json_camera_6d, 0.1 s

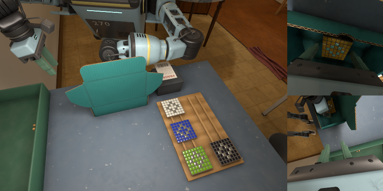R -300 -94 526, 19 57 80, 20 78 -60, 35. L -115 -8 719, 4 74 67, 96 -21 17, 100. Base. Camera 1404, 2 -59 -81
{"right": {"position": [-0.300, -0.094, 0.526], "rotation": [0.962, -0.271, -0.032, 0.199, 0.778, -0.596], "gripper": 0.035}, "left": {"position": [-0.115, -0.008, 0.719], "rotation": [-0.262, -0.637, 0.725, 0.964, -0.208, 0.166], "gripper": 0.100}, "base": [0.000, 0.000, 0.000]}

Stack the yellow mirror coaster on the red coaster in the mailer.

{"right": {"position": [-0.300, -0.094, 0.526], "rotation": [0.962, -0.271, -0.032, 0.199, 0.778, -0.596], "gripper": 0.035}, "left": {"position": [-0.115, -0.008, 0.718], "rotation": [-0.263, -0.636, 0.725, 0.964, -0.208, 0.167], "gripper": 0.103}, "base": [0.000, 0.000, 0.000]}
